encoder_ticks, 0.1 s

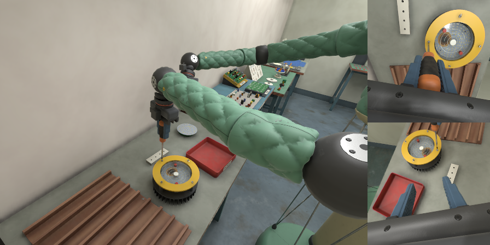R joints 54 51 -61 92 -75 62 121, 833 -241 266, 8 70 -71, 99 -10 0, 50. L joints 72 16 -83 73 73 -87 -81, 897 -41 228, 0 1 -100, -68 73 1, 27. Torso joints 885. Base. Camera 841 551 658, -2 -85 -53, -100 -3 9
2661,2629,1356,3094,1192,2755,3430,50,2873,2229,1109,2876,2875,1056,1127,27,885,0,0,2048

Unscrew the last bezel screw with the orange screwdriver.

2661,2629,1356,3094,1192,2755,3430,50,2875,2229,1104,2876,2877,1058,1049,0,885,0,0,2048
